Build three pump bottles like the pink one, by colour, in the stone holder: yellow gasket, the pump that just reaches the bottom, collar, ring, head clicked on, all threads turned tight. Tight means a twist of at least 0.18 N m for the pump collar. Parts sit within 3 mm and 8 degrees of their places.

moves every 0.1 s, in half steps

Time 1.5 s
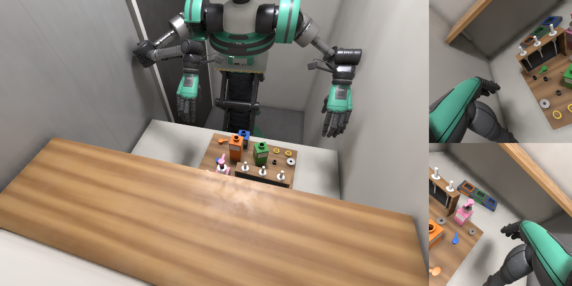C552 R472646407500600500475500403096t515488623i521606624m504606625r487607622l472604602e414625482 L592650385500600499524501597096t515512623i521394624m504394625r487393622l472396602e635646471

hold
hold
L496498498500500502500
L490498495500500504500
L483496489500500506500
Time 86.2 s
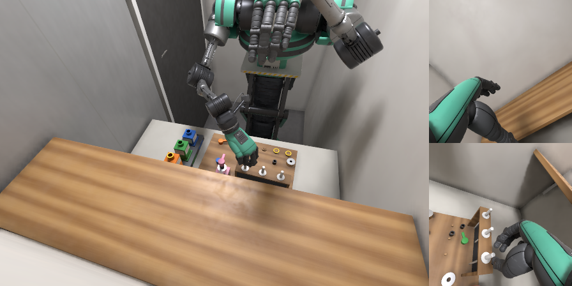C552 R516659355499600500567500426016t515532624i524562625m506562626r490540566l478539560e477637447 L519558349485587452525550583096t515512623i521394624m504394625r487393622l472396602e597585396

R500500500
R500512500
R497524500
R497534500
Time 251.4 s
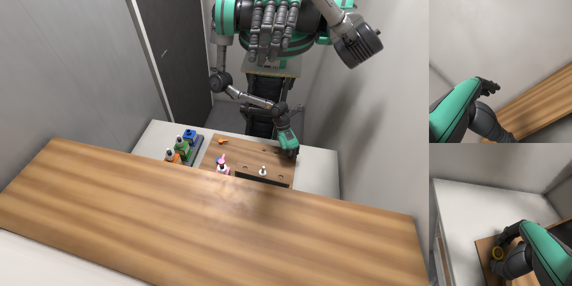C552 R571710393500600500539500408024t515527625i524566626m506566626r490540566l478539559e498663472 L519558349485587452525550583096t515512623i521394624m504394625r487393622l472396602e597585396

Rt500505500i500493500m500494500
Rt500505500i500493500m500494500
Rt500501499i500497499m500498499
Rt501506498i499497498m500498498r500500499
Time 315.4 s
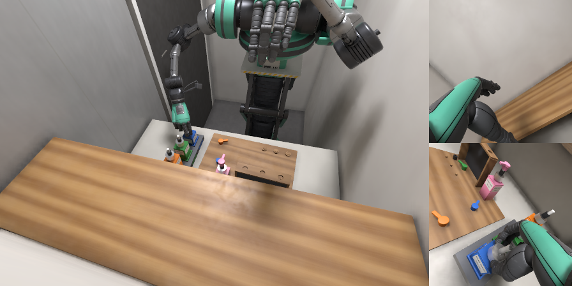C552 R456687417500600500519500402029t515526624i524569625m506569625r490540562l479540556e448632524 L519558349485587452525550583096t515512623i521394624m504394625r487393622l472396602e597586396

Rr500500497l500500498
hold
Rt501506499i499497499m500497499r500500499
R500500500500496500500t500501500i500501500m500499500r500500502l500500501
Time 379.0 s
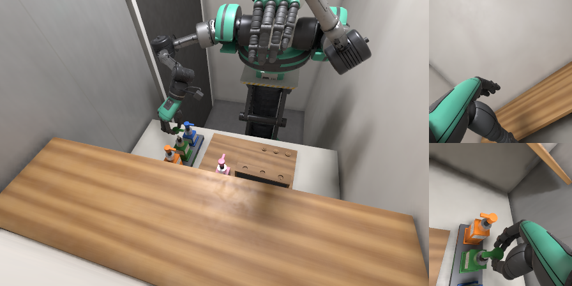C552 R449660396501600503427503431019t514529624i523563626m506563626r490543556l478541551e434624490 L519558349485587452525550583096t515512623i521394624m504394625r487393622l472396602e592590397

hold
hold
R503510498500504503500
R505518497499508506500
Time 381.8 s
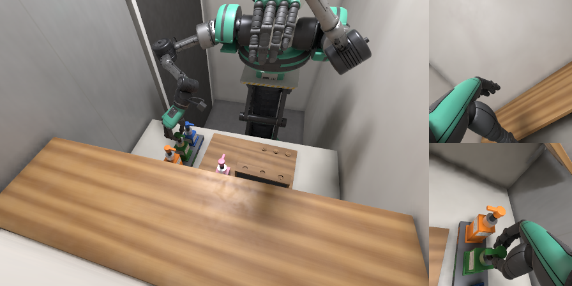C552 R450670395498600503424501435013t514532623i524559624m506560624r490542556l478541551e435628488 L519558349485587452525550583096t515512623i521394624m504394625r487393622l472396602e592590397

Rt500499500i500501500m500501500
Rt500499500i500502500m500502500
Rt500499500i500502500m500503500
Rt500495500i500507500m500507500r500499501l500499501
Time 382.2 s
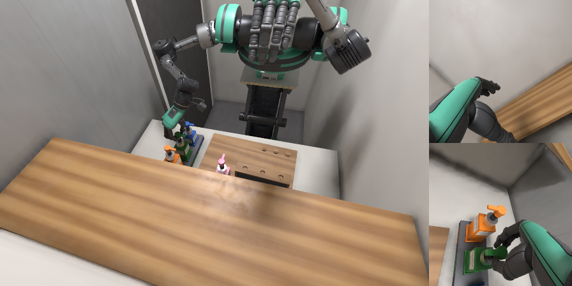C552 R450671395498600503424501435018t514529624i524562624m506563624r490542556l478541551e435628489 L519558349485587452525550583096t515512623i521394624m504394625r487393622l472396602e592590397

Rt501492500i500509501m500509501r500497503l501498503
Ri500508501m500507501r500498506l501498505
Rt501496501l500499504
R500496500t500499501i500502500r500500503l500500502
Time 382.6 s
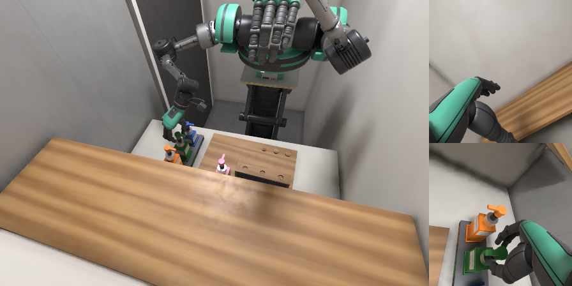C552 R450671395498600503424501435034t515522624i524570625m506571625r490540562l478539556e435628489 L519558349485587452525550583096t515512623i521394624m504394625r487393622l472396602e592590397

R500480500497500500500r500500502l500500502
R500462500496500498500r500500502
R500454503496500498500r500500502
R501454504496500498500r500500502l500500502
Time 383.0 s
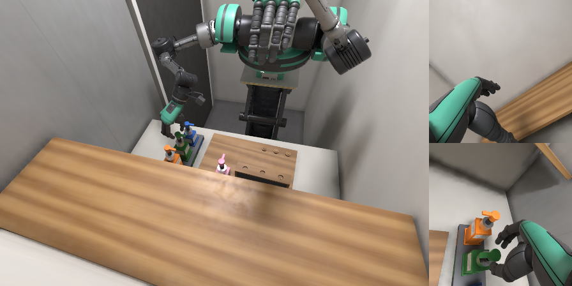C552 R449663395499600501424500435034t515522625i524571625m506571625r490540564l478539557e434626489 L519558349485587452525550583096t515512623i521394624m504394625r487393622l472396602e592590397

R502470503r500500502
Rr500500502
Rl501500501
Rt500504500i500498501m500498501
Rt500506500i500496501m500496501
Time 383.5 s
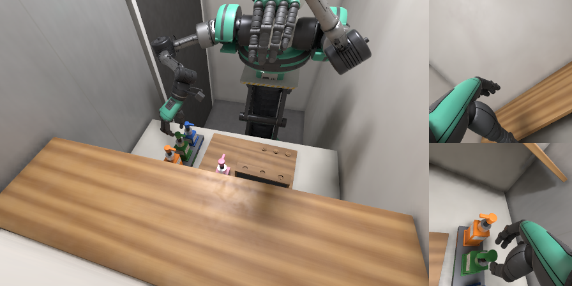C552 R450661396500600500424500435033t515523625i524571625m506571625r490540566l479539559e434625490 L519558349485587452525550583096t515512623i521394624m504394625r487393622l472396602e592590397

Rt500506500i500495500m500496500
Rt500506500i500493500m500494500
Rt500505500i500493500m500495500
Rt500505500i500494500m500495500
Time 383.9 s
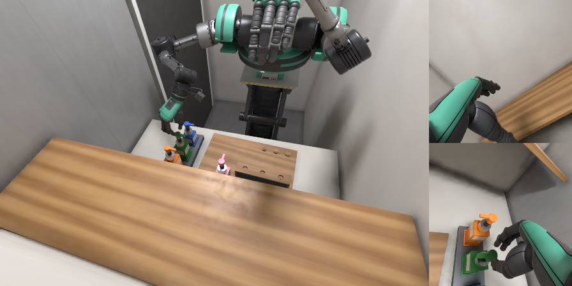C552 R450661396500600500424500435019t515530625i524564626m506564626r490540566l479539559e434625490 L519558349485587452525550583096t515512623i521394624m504394625r487393622l472396602e592590397

Rt500505500i500493500m500495500
Rt500505500i500493500m500495500
Rt500505500i500493500m500495500
Rt500505500i500493499m500494500
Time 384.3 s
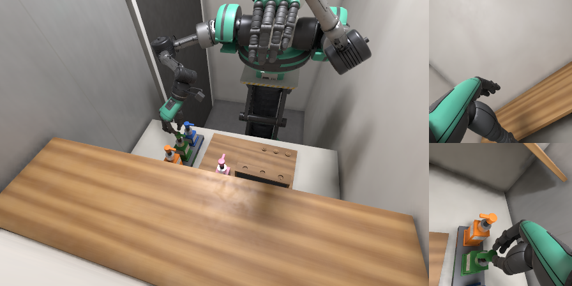C552 R450661396500600500424500435006t515536625i524556626m506558626r490540566l479539559e434625490 L519558349485587452525550583096t515512623i521394624m504394625r487393622l472396602e592590397

Rt500505500m500494500
Rt500506500m500494500
Rt500504499i499497500m500498499
Rt501513495i498494498m500495497r500500498l500500499
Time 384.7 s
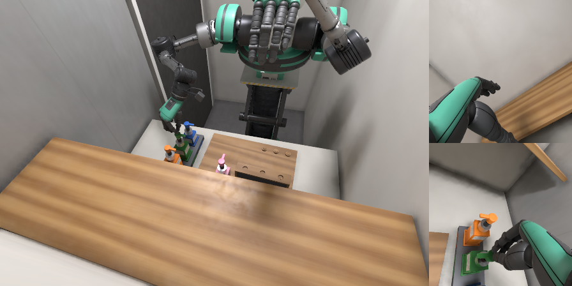C552 R450661396500600500424500435000t515541625i524551625m506552626r490540566l479539559e434625490 L519558349485587452525550583096t515512623i521394624m504394625r487393622l472396602e592590397

Rt502522490i497489495m499490494r500500497l500500497
Rt503523490i497488495l501500497
Rt502513495i498493497m500494497r500500497l501501497
R500502500t501503499i498498499m500499500r500500497l501501497
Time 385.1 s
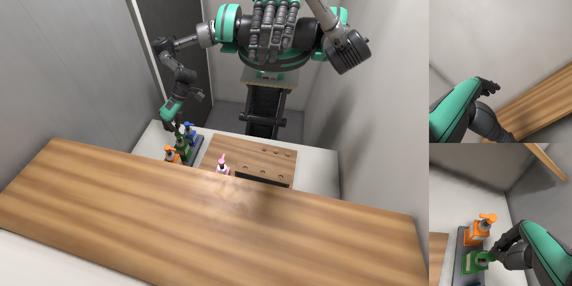C552 R450661396500600500424500435000t515545623i525549625m506551624r490540562l479540556e434625490 L519558349485587452525550583096t515512623i521394624m504394625r487393622l472396602e592590397

R500510500t501500500i499500500m500500501
R500518500m499500500r500500497l500500498
R500522500r499501498l499501499
R500524500i499498499r499502499
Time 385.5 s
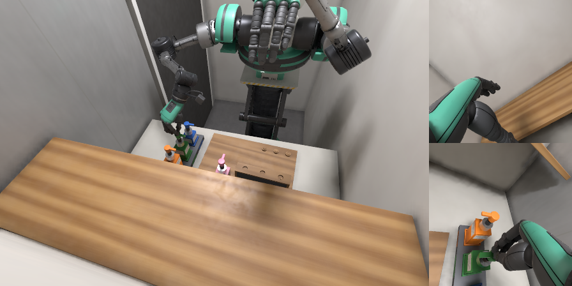C552 R450664395500600500424500435000t515543624i525550626m505552625r490540559l479540554e434626490 L519558349485587452525550583096t515512623i521394624m504394625r487393622l472396602e592590397

R500526503l500500501
R500534503t502512495i498494498m500495498r500501501
R500544503t503522489i496489495m500491495l501500500
R498550504t503526487i495487494m500489494r500501498l500501499
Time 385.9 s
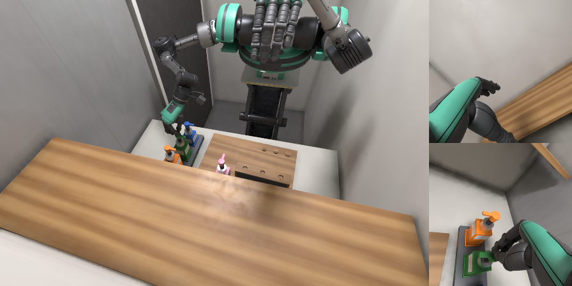C552 R450665395499600498424498435000t515545623i524549625m506549623r490542560l479540554e434626490 L520558349485586452525550583096t515512623i521394624m504394625r487393622l472396602e592590397

R498546504l500501498
R497544507506500498500i497487494
Rr500501498l500500498
hold
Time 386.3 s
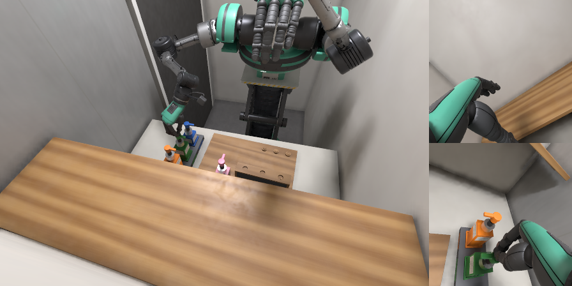C552 R450665394499600496424497435000t515545623i520551625m507549623r490543557l478541552e434627490 L521558349485586452525550583096t515512623i521394624m504394625r487393622l472396602e592590397

R494542509
R496532508r500500499l500501499
R496522508
R496512508
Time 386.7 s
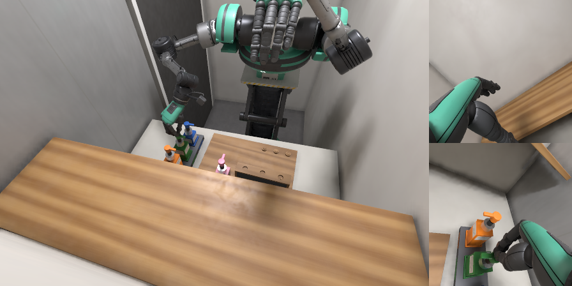C552 R450665395499600498424498435000t515545623i520551625m507549623r490543556l478542551e434627490 L520558349485587452525550583096t515512623i521394624m504394625r487393622l472396602e592590397

R496502508m498491495
R497490507t502513494i501491496m498497498r500499502l501499502
R499482506503498500500t501504499i502496498m499500500r500499504l501497504e497484502
R500484503500496500500t500489501i502509500m499510501r500497507l501498505e498486504
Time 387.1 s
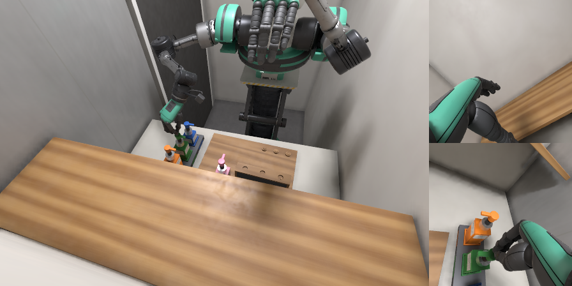C552 R449663396499600500425499434000t515545623i522552625m506551624r490542559l478540553e434625490 L519558349485587452525550583096t515512623i521394624m504394625r487393622l472396602e592590397

R498492501500494500500t500482502i502514500m501516502r500498507l501498507
R498500501t500478502i502520501m501520502
Rt500485501i501514500m500514501r500500503
Rt500492500m499507500r500500502
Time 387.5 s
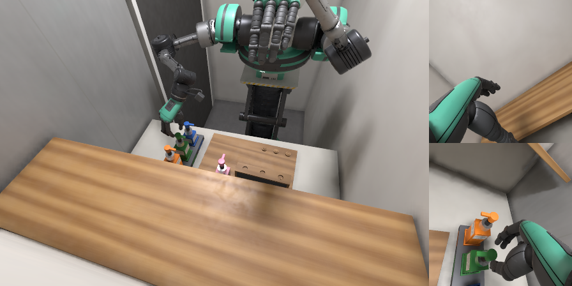C552 R449663396500600500426500433032t515524625i524571626m507571625r490540565l479539559e434624491 L519558349485587452525550583096t515512623i521394624m504394625r487393622l472396602e592590397

Rt500502500i500497500m499498500
Rt500499500i500500499m499500500
Ri500501500m500501500
Ri500502500
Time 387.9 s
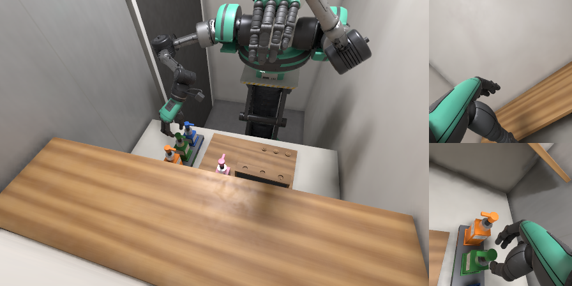C552 R449663396500600500426500433033t515523625i524571625m506571625r490540566l479539559e434624491 L519558349485587452525550583096t515512623i521394624m504394625r487393622l472396602e592590397

hold
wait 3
R502512499
R503524498
R503528498
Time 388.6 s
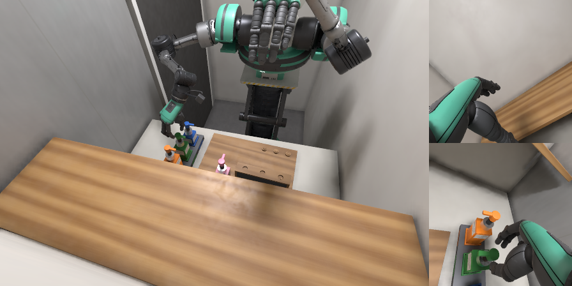C552 R450665396500600500426500433034t515522625i524571626m506572625r490540566l479539559e434625491 L519558349485587452525550583096t515512623i521394624m504394625r487393622l472396602e592590397

R502522499
R500514500
hold
hold
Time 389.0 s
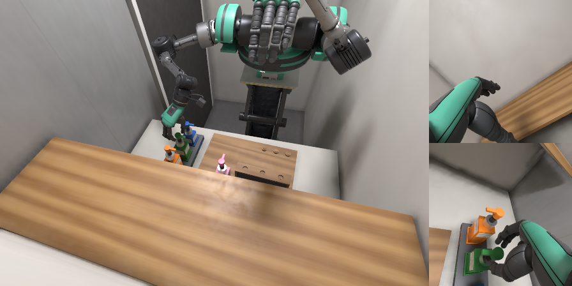C552 R450668395500600500426500433034t515522625i524571626m506572625r490540566l479539559e434626491 L519558349485587452525550583096t515512623i521394624m504394625r487393622l472396602e592590397

Rt500505500i500496500m500497500
Rt500507500i500494500m500495500
Ri500494500m500495500
Rt500506500i500494500m500495500
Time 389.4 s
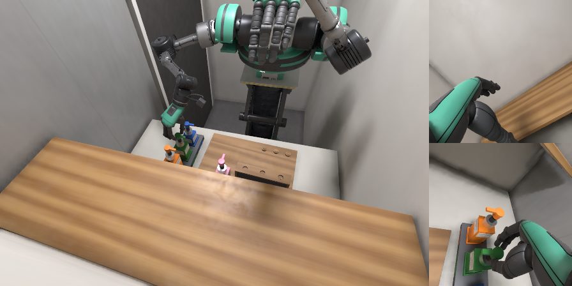C552 R450668396500600500426500433023t515528625i524566626m506567625r490540566l479539559e434626491 L519558349485587452525550583096t515512623i521394624m504394625r487393622l472396602e592590397

Rt500505500i500494500m500495500
Rt500500499i500496500m500495500
Rt500503499m500499499
Rt501517495i499493497m500495497r500500498l500501499
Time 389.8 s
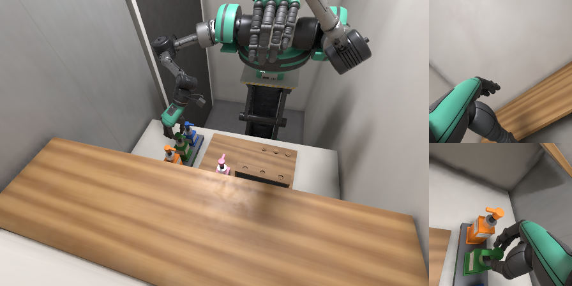C552 R450668396500600500426500433020t515528625i524563626m506564625r490540566l479539559e434626491 L519558349485587452525550583096t515512623i521394624m504394625r487393622l472396602e592590397

Rt503530489i498488495m499490495r500500497l500500498
Rt504536484i497483493m499485493l501500497
Rt504534485m499484493r500500497l501500497
Rt504532486r500500497
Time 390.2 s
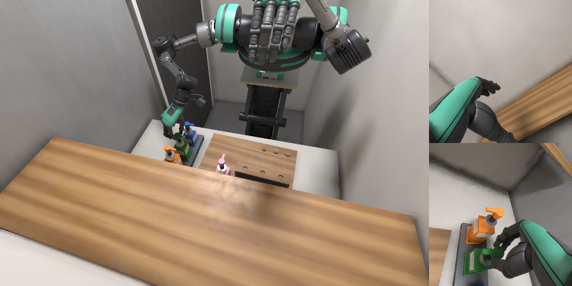C552 R450668396500600500426500433016t515532624i525563625m506564625r490540562l479539556e434626491 L519558349485587452525550583096t515512623i521394624m504394625r487393622l472396602e592590397

Ri496482493r500500497l500500498
Rr500500497l500500498
hold
Rr500501497l500501498
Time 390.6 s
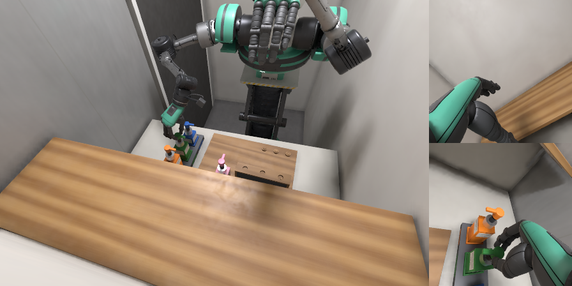C552 R450668396500600500426500433017t515532624i523563625m506564625r490540559l479539554e434626491 L519558349485587452525550583096t515512623i521394624m504394625r487393622l472396602e592590397

R500498500500494500500
R500500500500472500500
R500502500500458500500r499501499l500501498
R501500502500470500500
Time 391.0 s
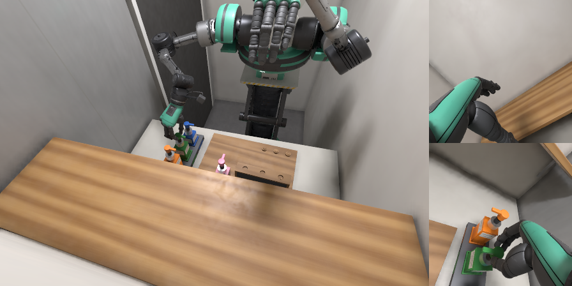C552 R450668396499600500440500420016t517531624i523563625m505563625r490541557l478541552e434624495 L519558349485587452525550583096t515512623i521394624m504394625r487393622l472396602e592590397

R500500500
Rt501533485m500487494r500501499l500501499
hold
hold
hold
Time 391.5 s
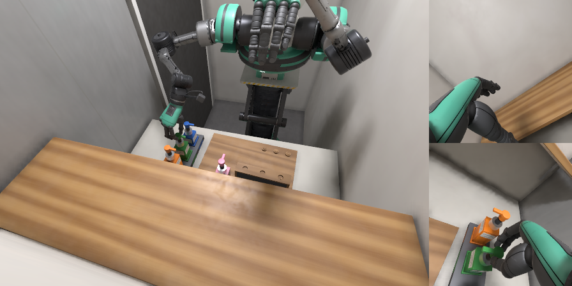C552 R450668395499600500442500419016t517531624i523563625m505562625r490542556l478542551e434623496 L519558349485587452525550583096t515512623i521394624m504394625r487393622l472396602e592590397

Rt499533485r500501499
Rt499528488i498484494m500489495
R500500500500498500500t499512496i499493498m500495498r500501500
Rt501500500i500501500m500501500r500499501
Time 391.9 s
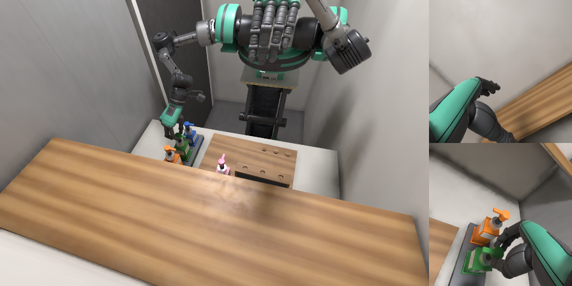C552 R450668395500600500442500418018t517530624i523563625m505563625r490543556l478542550e434623496 L519558349485587452525550583096t515512623i521394624m504394625r487393622l472396602e592590397

Rt501499500
Rt500499500i500502500m500502500
Rt500499500i500502500m500502500
Rt500496500i500504500m500504500l500500501
Rt499492500i500507500m500508500r500499504l500499503
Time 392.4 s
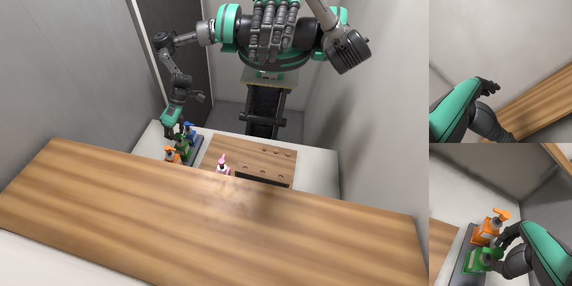C552 R450669395500600500442500418026t517527625i523568626m505567625r490542557l478542551e434623496 L519558349485587452525550583096t515512623i521394624m504394625r487393622l472396602e592590397

Rt498493500i500505500m501506501
Rt498497500m501503501r500499507l501498505
Rm501500500l501499503
R498482501t499495500i500506500m500505500r500500504l501498503
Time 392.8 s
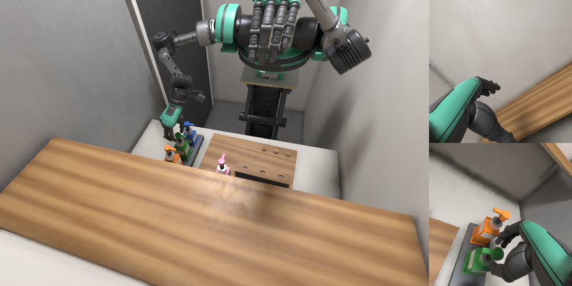C552 R450669395500600500442500418035t516522625i523572626m506572626r490540563l478540556e434623496 L519558349485587452525550583096t515512623i521394624m504394625r487393622l472396602e592590397

R495458503t500489500i500511500m500511500r500500502l501499503
R480442507t500488500i500512500m500512500r500500502
R464438511t500501500i500499500m500499500l500500502
R456448514t500499500i500500499m500501500
